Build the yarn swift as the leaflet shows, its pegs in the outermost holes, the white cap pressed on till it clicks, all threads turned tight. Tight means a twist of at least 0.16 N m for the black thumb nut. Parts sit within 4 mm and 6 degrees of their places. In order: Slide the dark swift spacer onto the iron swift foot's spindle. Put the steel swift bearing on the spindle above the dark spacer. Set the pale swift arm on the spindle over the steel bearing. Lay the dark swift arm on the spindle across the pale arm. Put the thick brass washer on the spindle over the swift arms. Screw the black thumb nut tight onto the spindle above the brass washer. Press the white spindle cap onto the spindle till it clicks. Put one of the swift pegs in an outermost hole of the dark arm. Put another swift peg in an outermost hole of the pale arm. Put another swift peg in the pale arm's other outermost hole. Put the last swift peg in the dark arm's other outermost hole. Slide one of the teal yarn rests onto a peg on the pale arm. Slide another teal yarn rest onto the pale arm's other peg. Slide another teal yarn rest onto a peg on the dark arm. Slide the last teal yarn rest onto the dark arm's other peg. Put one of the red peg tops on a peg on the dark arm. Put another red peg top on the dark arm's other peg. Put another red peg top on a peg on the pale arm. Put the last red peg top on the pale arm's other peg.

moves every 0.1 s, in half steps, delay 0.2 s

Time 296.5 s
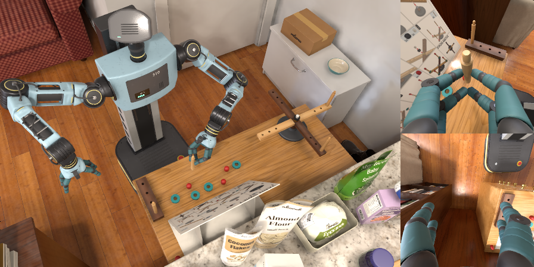C557 R392791385500600500583500556112t519434631i519566631m481566631r481434631e339732440 L509808419456570444422500562010t519513630i519487631m481494628r481507629e554795521

L613482574
L613484574500504500500i500511496m500504498
L613486576500506500500t500493498r500496498
L613490576e505456564
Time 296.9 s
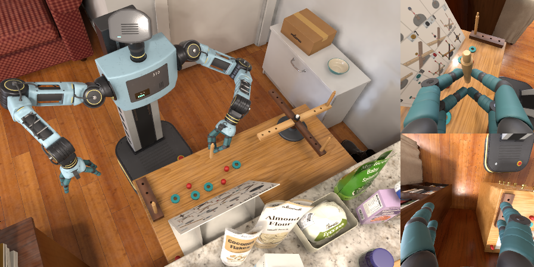C557 R392791385500600500583500556112t519434631i519566631m481566631r481434631e339732440 L529805432454570446424500565010t519513630i519487631m481494628r481507628e557788536

L613494576502506500500e504456554
L611498578e501460546
L611502580500506500500t500495498i500509496m500503499r500497499
L610508583i500508497m500502500r500498500
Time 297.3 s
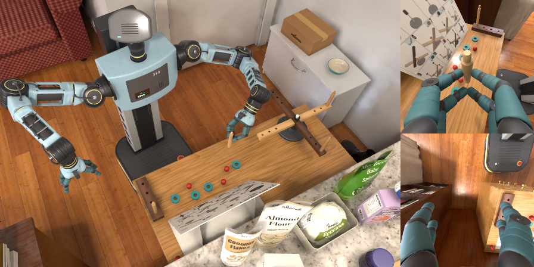C557 R392791385500600500583500556112t519434631i519566631m481566631r481434631e339732440 L550803445452570447426500567010t519513631i519487631m481494628r481507628e558781547

L608512583500504498500t500496498m500501500r500499500
L599516582502504498500i500507498
L587520577t500496499
L572522567t500495499i500507497
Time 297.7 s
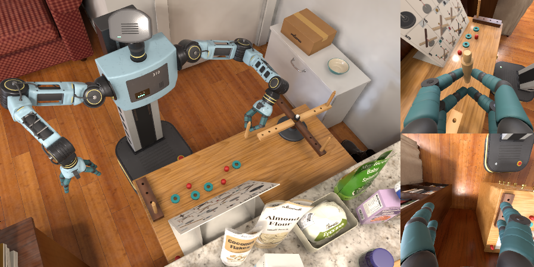C557 R392791385500600500583500556112t519434631i519566631m481566631r481434631e339732440 L570804459451570448428500569011t519514631i519487631m481493629r481507629e558777552

L554522554i500509497m500503499r500497499
L534518536i500508497m500502499r500498499
L516510520t500496499i500506498m500500499r500499500
Lt500497499i500504498m500499500r500501500
